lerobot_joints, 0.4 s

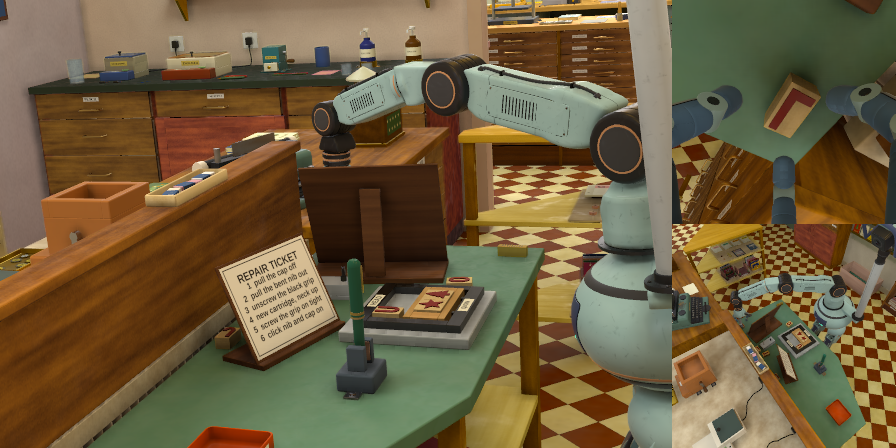R joints 26 67 38 4 68 -31, 628 -303 48, 3 1 -100, 100 6 3, 65, tips 0 -41 146, 35 20 146, -35 20 146. Torso joints 299. Base. Camera -141 1678 650, 35 -90 -26, -94 -34 -8
{"j1.pos": 25.6, "j2.pos": 67.0, "j3.pos": 37.6, "j4.pos": 4.0, "j5.pos": 68.4, "j6.pos": -30.5, "grip.pos": 46, "thumb_x.pos": 0.0, "thumb_y.pos": -40.5, "thumb_z.pos": 146.4, "index_x.pos": 35.2, "index_y.pos": 20.4, "index_z.pos": 146.1, "middle_x.pos": -35.2, "middle_y.pos": 20.3, "middle_z.pos": 146.4, "t1.pos": 299.2, "forward.pos": 0.0, "left.pos": 0.0, "turn_left.pos": 0.0}

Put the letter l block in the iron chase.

{"j1.pos": 25.6, "j2.pos": 68.4, "j3.pos": 37.9, "j4.pos": 4.5, "j5.pos": 66.7, "j6.pos": -31.2, "grip.pos": 46, "thumb_x.pos": 0.0, "thumb_y.pos": -40.5, "thumb_z.pos": 146.3, "index_x.pos": 35.7, "index_y.pos": 20.8, "index_z.pos": 146.0, "middle_x.pos": -35.6, "middle_y.pos": 20.2, "middle_z.pos": 146.3, "t1.pos": 299.2, "forward.pos": 0.0, "left.pos": 0.0, "turn_left.pos": 0.0}
